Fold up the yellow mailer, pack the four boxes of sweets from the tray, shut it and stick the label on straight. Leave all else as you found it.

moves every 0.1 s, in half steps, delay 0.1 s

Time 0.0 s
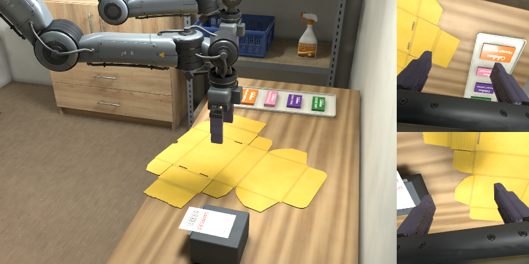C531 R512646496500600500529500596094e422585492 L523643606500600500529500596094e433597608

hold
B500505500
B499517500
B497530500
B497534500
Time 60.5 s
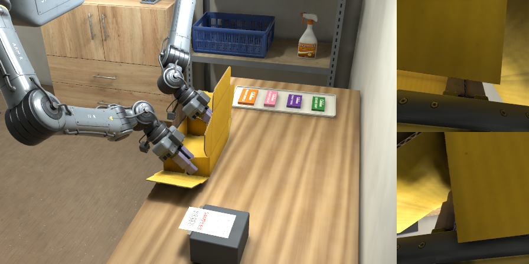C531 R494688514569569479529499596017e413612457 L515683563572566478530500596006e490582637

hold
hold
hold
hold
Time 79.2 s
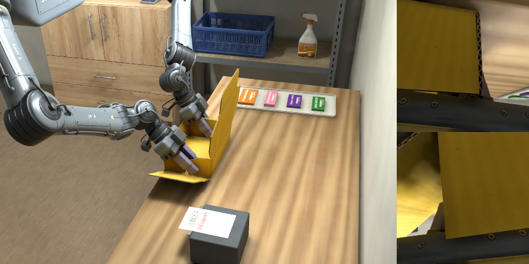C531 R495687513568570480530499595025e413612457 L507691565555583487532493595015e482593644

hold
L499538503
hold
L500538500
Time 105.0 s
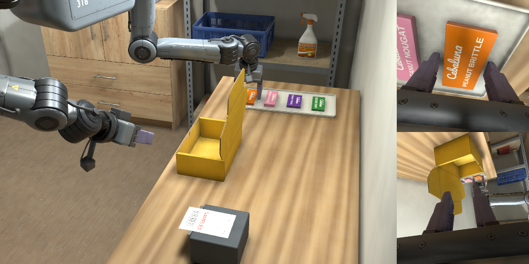C531 R465639481546558567417501556033e368563417 L543692635505598520403500525068e451632615

L500500500500500500497
hold
L500500500500500500497
hold
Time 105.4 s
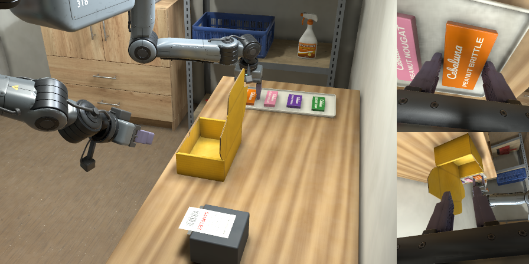C531 R465639481546558567417501556033e368563417 L543692635505598520403500525065e451632615

L500500500500500500497
hold
L500500500500500500497
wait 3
L499476498
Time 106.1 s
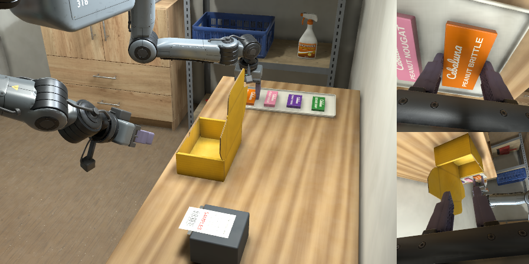C531 R465639481546558567417501556033e368563417 L543692635505598520403500525059e451632615

L496452489500504500500
L478446448500522500500
L458452404500544500500
L445458384500552500500
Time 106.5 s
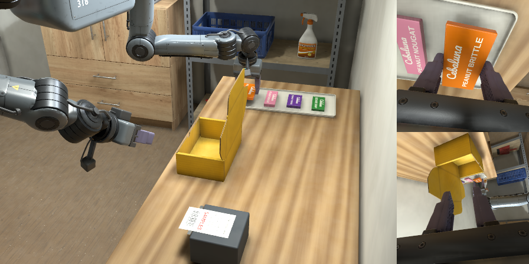C531 R466639481546558567417501556033e368563417 L541684630507598519405500532059e447631618

L445458384500554500500
L448454385500554500500
L448454382498554501500
L448456382498554501500e513484548
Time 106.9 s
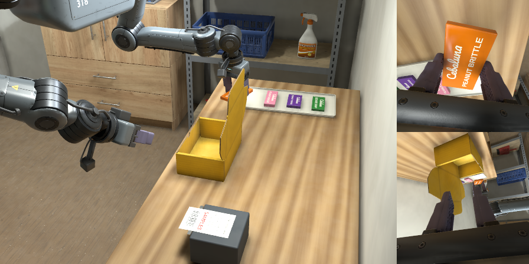C531 R465639481546558567417501556033e368563417 L529674605514598516426500567059e437625630

L447456381498554501500e532490542
L446456381500556500500e548498528
L447458381500554500500e556510506
L449472375498554501500e562522479
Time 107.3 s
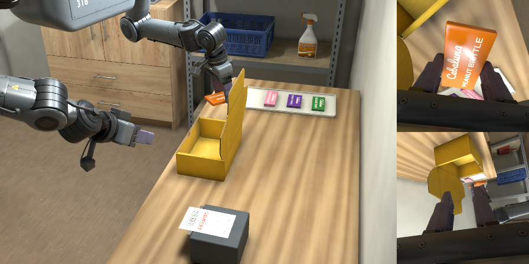C531 R465639481546558567417501556033e368563417 L516664579519598509459500591059e445622640

L456488371498554501500
L464510369498554501500
L471532370498552501500
L474546370498550501500
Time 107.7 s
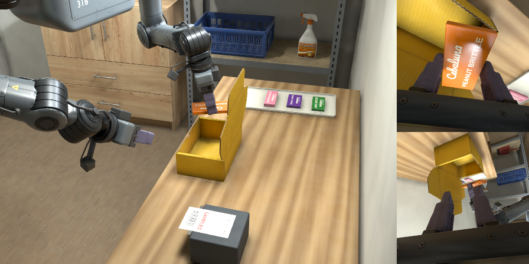C531 R465639481546558567417501556033e368563417 L506662552521598501499500600059e459628633

L479546379500544500500
L488528424500528500500
L499510473
hold
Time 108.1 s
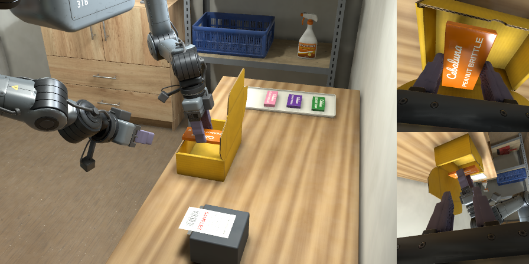C531 R465639480546558567417501556033e368563417 L501670530520598495527499596059e467632618

hold
L509516495498500501500
L518536495
L514556497
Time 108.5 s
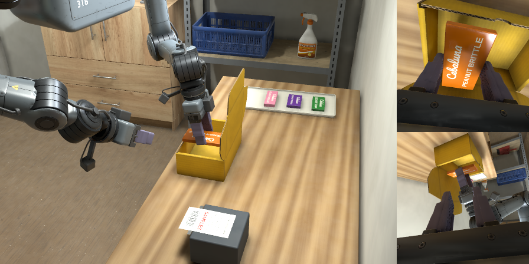C531 R465639481546558567417501556033e368563417 L502672528520598494529500596059e467632617

L506568499
L501568502
L498560501
L500544500
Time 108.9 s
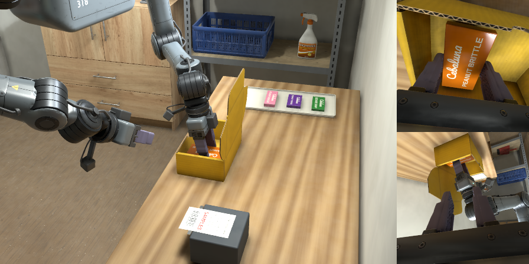C531 R465639481546558567417501556033e368563417 L504686528520598494529500596059e471632619

L500528500500500500515
L500512500
hold
L500500500
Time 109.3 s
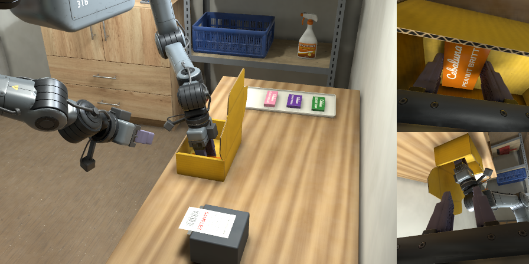C531 R465639481546558567417501556033e368563417 L504693528520598494529500596059e473631619

hold
hold
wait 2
L498466501
L494430501
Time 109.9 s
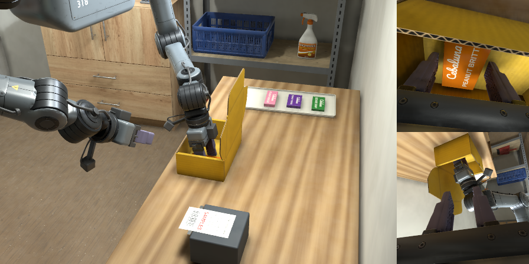C531 R465639481546558567417501556033e368563417 L504693528520598494529500596074e473631619

L492418502
L497424511500496500500
L518448554502484499500
L537472600504470500500e462486555
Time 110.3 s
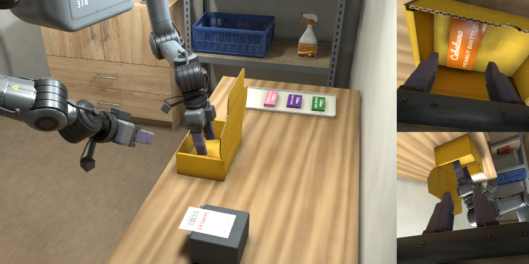C531 R465639480546558567417501556033e368563417 L503676529520598494528500596074e468632619

L545484626504462500500e451480564
L546486628503460498500e448478559
L547486625505460497500e447478548
L547486625506462499500e445480533
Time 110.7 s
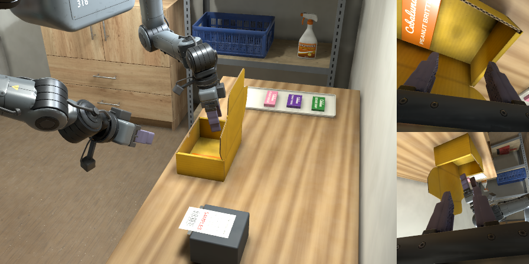C531 R465639481546558567417501556033e368563417 L512671554521598501503498600074e457628632

L546486623504462500500e443484518
L547486625505460497497e446490502
L548486624505460497500e456496488
L550486623503460498500
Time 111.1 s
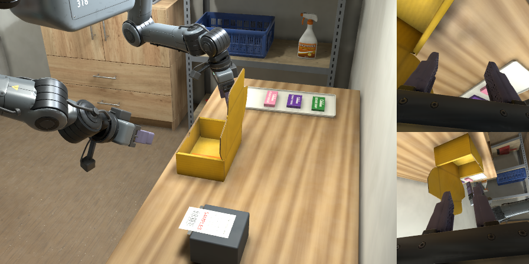C531 R465639481546558567417501556033e368563417 L521668578520598509477495597074e444625635

L558490612503454498500
L566498598503446496500
L574504576500442496500
L577508551496442497500
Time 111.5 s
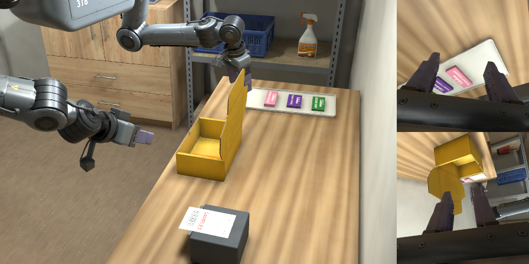C531 R465639481546558567417501556033e368563417 L532666603516597517447494584071e443627628

L577512535496442497500
L576514526495442496500
L575514524495442496500
L570514523495448496500
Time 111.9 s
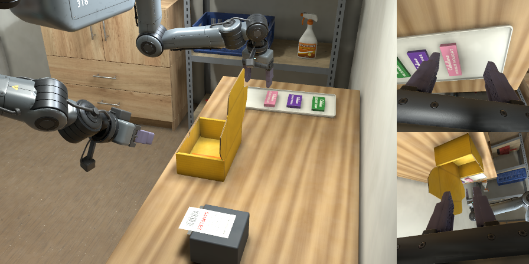C531 R465639481546558567417501556033e368563417 L551668615509597520413498548071e460631624

L543508515498468497500
L514502504
hold
hold
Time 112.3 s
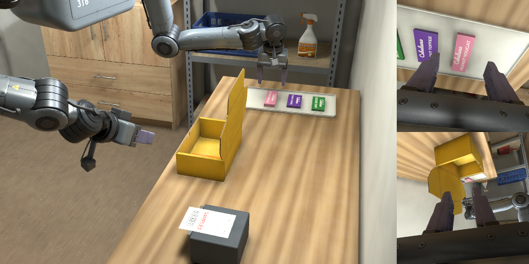C531 R465639481546558567417501556033e368563417 L561670618505598520403500525071e471631622

L504528520500500500497
L509556541
L510566547
L510562543
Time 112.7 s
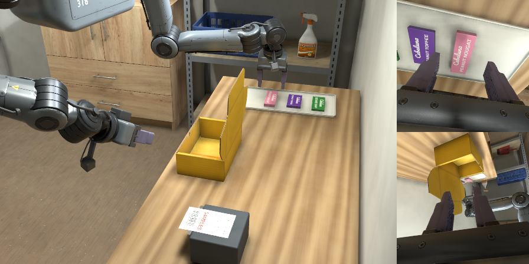C531 R465639481546558567417501556033e368563417 L562675621505598520403500524071e470631621

L506558531
L503550519500500500497
L502536508
L502522503500500500497
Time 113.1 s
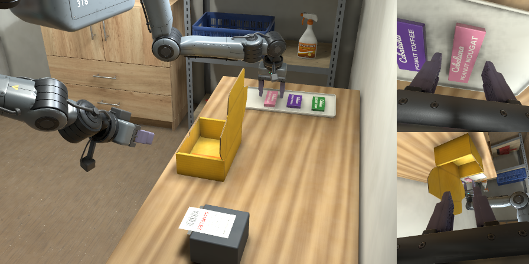C531 R465639481546558567417501556033e368563417 L563689629505598520403500525065e471632617

L501510502
L500502500502500499497
hold
L500500500500500500497
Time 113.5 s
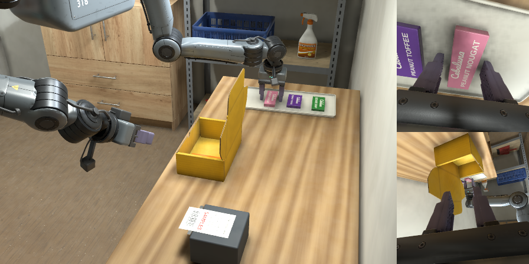C531 R465639481546558567417501556033e368563417 L564692629505598520403500525059e471632616

hold
L500500500500500500497
hold
L500500500500500500497
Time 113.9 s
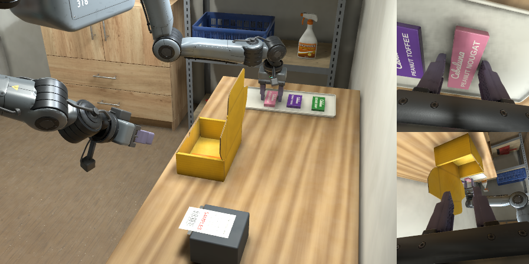C531 R465639481546558567417501556033e368563417 L564692629505598520403500525053e471632616

hold
L500500500500500500497
hold
L500500500500500500497
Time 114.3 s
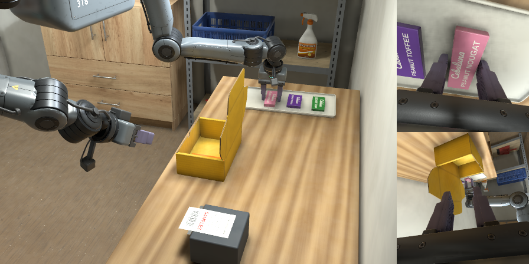C531 R465639481546558567417501556033e368563417 L564692629505598520403500525047e471632616

hold
L500500500500500500497
hold
L500500500500500500497
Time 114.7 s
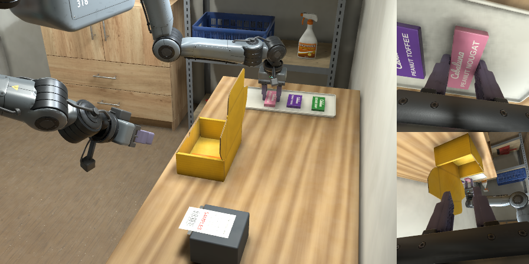C531 R465639481546558567417501556033e368563417 L564692629505598520403500525041e471632616

hold
L500500500500500500497
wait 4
L499498503
hold
